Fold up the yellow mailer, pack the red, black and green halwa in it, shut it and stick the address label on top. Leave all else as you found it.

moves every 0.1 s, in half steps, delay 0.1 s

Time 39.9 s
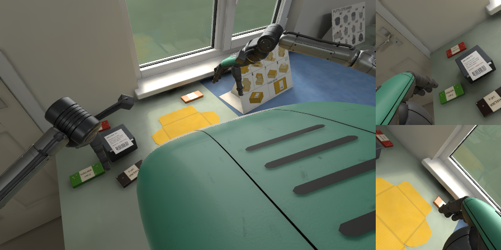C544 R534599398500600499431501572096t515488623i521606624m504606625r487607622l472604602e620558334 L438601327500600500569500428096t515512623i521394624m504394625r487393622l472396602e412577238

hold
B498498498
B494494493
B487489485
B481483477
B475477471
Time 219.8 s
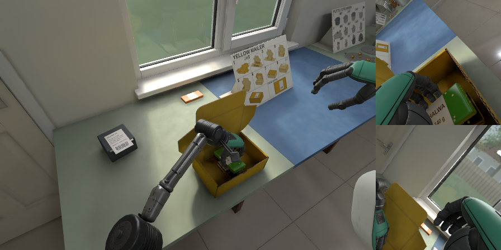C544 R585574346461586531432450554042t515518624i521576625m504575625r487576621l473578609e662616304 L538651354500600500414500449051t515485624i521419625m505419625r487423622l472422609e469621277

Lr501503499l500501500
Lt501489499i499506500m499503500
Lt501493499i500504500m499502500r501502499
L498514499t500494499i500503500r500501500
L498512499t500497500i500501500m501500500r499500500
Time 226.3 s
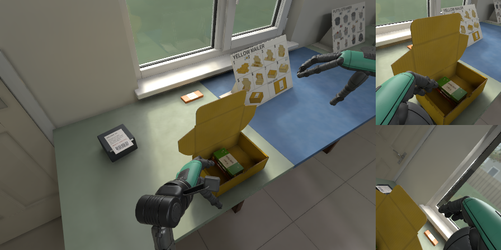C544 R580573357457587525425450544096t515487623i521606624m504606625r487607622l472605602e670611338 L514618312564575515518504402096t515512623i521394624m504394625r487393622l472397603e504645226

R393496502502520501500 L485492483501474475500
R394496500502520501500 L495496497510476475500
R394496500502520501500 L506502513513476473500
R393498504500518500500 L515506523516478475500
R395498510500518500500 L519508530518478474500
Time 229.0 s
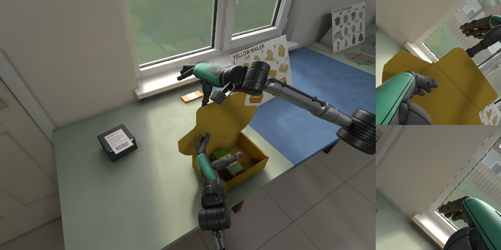C544 R502588376464587535438450560096t515487623i521606624m504606625r487607622l472605602e613591334 L525618346564500577577500436096t515512623i521394624m504394625r487393622l472397603e535660221

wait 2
R519498470
R537500440
R544506428
R540514433
R532524443e528520511
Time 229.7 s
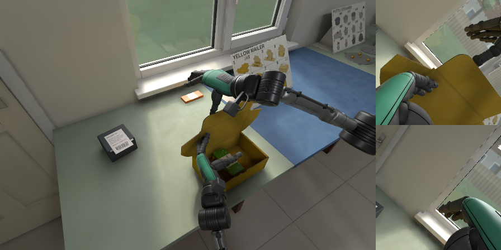C544 R510589364464586535438449560096t514490624i521606624m504606625r487607622l472605602e620597337 L525618346564500577577500436096t515512623i521396625m504394625r487393622l472397603e535660221

R525534454
R520548466 Li501496498
R514556475t502492498 Li502493497
R506558486t503489497 Li503490497
R501554496t502487496 Li504488496
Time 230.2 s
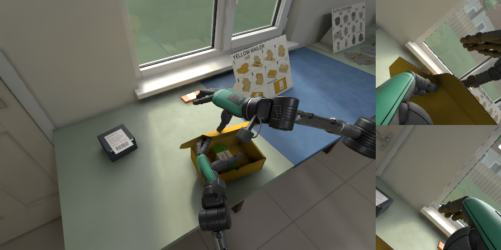C544 R514600356464586535438450560096t515494625i521606624m504606625r487607622l472605602e625604338 L525618345564500577577500436096t515512623i518401626m504394625r487393622l472397603e535660221

R498544501t502487495 Li504487495
R497534505 Li505487495
R497522505t501490496 L498496501i505487495
R499512502 Li506487495
R503490497
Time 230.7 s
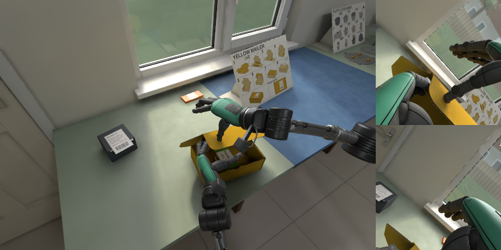C544 R514605356464587534438450561096t516488623i521606624m504606625r487607622l472605602e626607338 L526619345564500577577499436096t515512623i520396625m504394625r487393622l472397603e535660221

R503466497t500492497e497478505 Li506489495
R494438510e487460504
R491424521t500497499 L495498495
R527446507497494497500t499500500 L473502470i500498499
R573478486494488493500t500502501 L449504443i497503501
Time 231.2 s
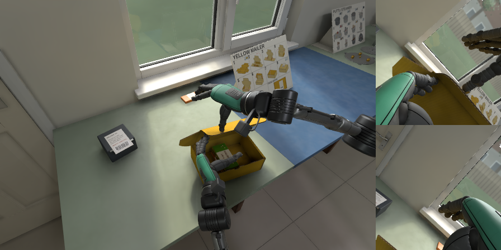C544 R515593358465588533436452560096t516481620i521606624m504606625r487607622l472605602e625599339 L523618343563500577577500437096t515512623i525389622m504394625r487393622l472397603e533659218

R599496475493486491500t500504502 L446504438503502510500i496505502
R604500469491486490500t500505502 L453504449503504520500
R602500470491486488500t500504502e582506513 L463508464504506528500
R600502471491486488500e581502509 L469510477505508534500
R600500472491486488500 L475510484506508536500e443458466
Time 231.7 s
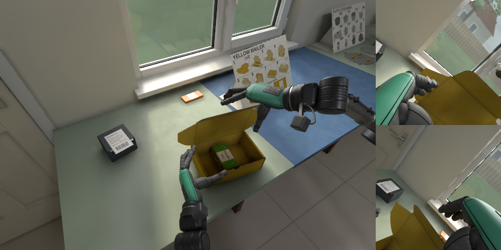C544 R541592350469592523426461554096t516486623i521606624m504606625r487607622l472605602e646602343 L511621331565510575573516434096t515512623i521394624m504394625r487393622l472397603e518650202

R598502473490484486500 L475510486506506536500
R594506472489482484500 L475510484506506536500
R586512474488480480500 L477510484506508538500
R580516476487478477500 L477508484506508538500
R573520478487476475500 L477508484506508538500
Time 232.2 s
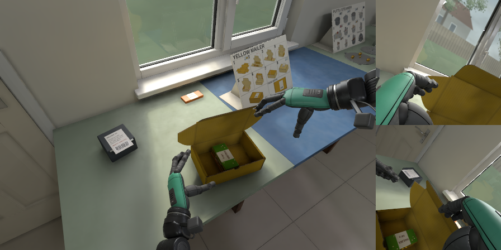C544 R565595343480597511413477543096t516487623i521606624m504606625r487607622l472605602e664603341 L505624327563528572559542431096t515512623i521394624m504394625r487393622l472397603e513646199

R562536483489478476500 L477510484506508538500
R547552491490482480500 L477510484506508538500
R533572499492488488500 L477510485506506536500
R520588505496492493500 L475510486506506536500
R513598509498494494500 L477510484504508536500
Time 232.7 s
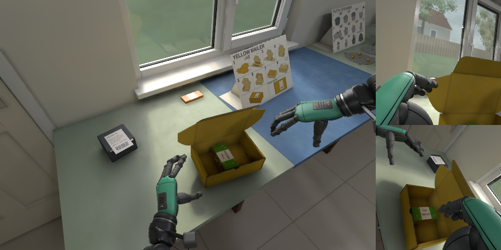C544 R576610341493600502405493531096t516487623i521606624m504606625r487607622l472605602e675609337 L498627323556544570538562431096t515512623i521394624m504394625r487393622l472397603e514647201

R507596511499496496500 L477510484504508538500
R504562507499498498500 L479512483506508538500
R502524501 L477512484506506536500
R500500500 L477510484506506536500
L477510484504508538500
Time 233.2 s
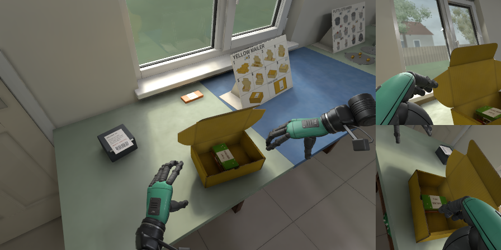C544 R578624343495600502405494529096t516487623i521606624m504606625r487607622l472605602e680613333 L492631319543558570510573433096t515512623i521394624m504394625r487393622l472397603e513647202

L479512483504508538500
L479510483506508536500
L479512485506508536500
L479510485505506534500
L487508489502504522500e492494494
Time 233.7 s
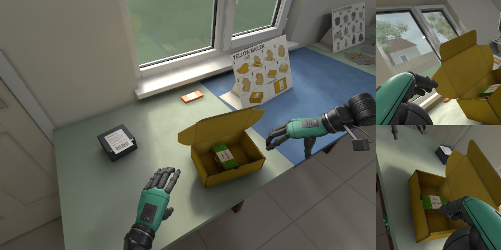C544 R577624343495600502405494530096t516487623i521606624m504606625r487607622l472605602e680613333 L486634314526566570481575437096t515512623i521394624m504394625r487393622l472397603e512647203

Le494494493
L500500500
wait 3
L502498499
R502500501
hold
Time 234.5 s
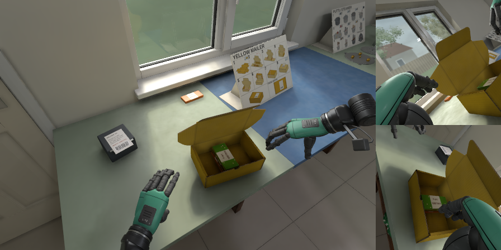C544 R577624343495600502405494530096t516487623i521606624m504606625r487607622l472605602e680613333 L485635314525567570478574437096t515512623i521394624m504394625r487393622l472397603e511646202

L502500499
hold
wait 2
Lt505498501i500498499m500499500
Lt534475502i501488494m500492499r500497499
Lt557445489i503477488m500475494r499486494l498496497
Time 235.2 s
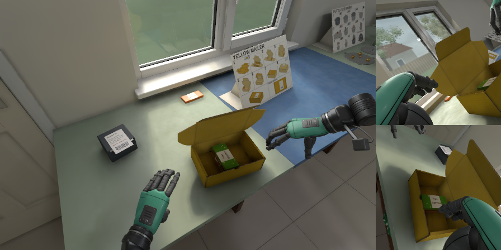C544 R578624343495600502405494530096t516487623i521606624m504606625r487607622l472605602e680613333 L485635314525567570478574437096t518511623i521394624m504393625r487393622l472397603e511646202

Lt554418469i505465476m500465486r497476488l494490493
Lt517410453i505470476m500468484r496473484l490483486
Lt488433461i503482483m501481487r496475481l490483484
Lt479464479i501494493m501490491
Lt488490496i501500500m500497497l497495494
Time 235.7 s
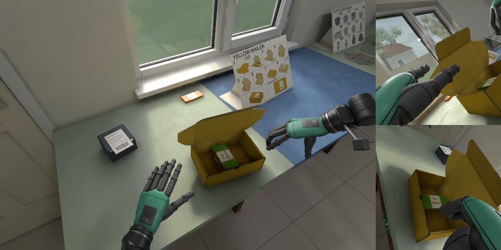C544 R578624343495600502405494530096t516487623i521606624m504606625r487607622l472605602e680613333 L485635314525567570478574437033t568405579i526360601m504353608r483360602l462381590e511646202

Lt494502506i502503503m500523514r500508507l499498497
Lt491511513i502515512m500580514r503555523l502522514
Lt483516515i502520515m501606475r506598499l511566512
Lt477517511i502520513m501582447r507593457l517583479
Lt481512506i501512506m501534448r509554442l513559453
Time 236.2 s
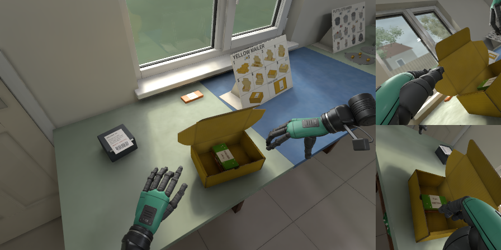C544 R578624343495600502405494530096t516487623i521606624m504606625r487607622l472605602e680613333 L485635314525567570478574437000t548412591i528379617m505446607r481434615l467423606e511646202

Lt489505502r504512458l508522455
Lt497503501i500502500m500500493r499501487l503501482
Lt499502500i500501500m500499494r500499494l501499495
Rt504503501i500503499m500501500 Li500498499r499499497l501499497
Rt529521503i501512494m500509499r500503499 Li501497498
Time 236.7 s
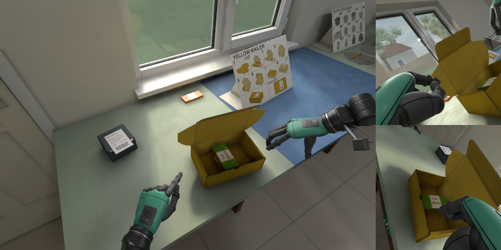C544 R578624343495600502405494530096t516487623i521606624m504606625r487607622l472605602e680613333 L485635314525567570478574437000t533421595i528394624m505460566r491463560l478463557e511646202

Rt555550492i503527484m500522495r499512495l498504498 Li501496497
Rt556578472i505532477m501536485r497521490l494509493 Li501497498
Rt524589454i504526479m501532483r496526485l490516486 Li500497498
Rt488573458i503513488m501521487r496526481l490515485 Li500496497
Ri501506494m500512489 Li500496497
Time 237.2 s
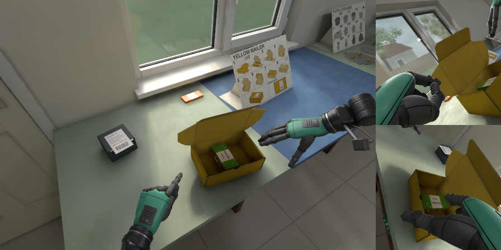C544 R578624343495600502405494530051t578575592i526637605m504644611r484631610l465615595e680613333 L485635314525567570478574437000t533422595i528394624m505460564r490462559l478463554e511646202

Rt485516491i501501499m500505495r499508492l497505494 Li501496497
Rt494499505i501497503m500477515r500492507l499502497 Li501496497
Rt493489513i502487511m500420517r503445522l502478513 Li501496497
Rt485483517i503482514m501393479r507402498l511435510 Li500496497
Rt476481513i502477514m501417443r507407457l516418478 Li500496497
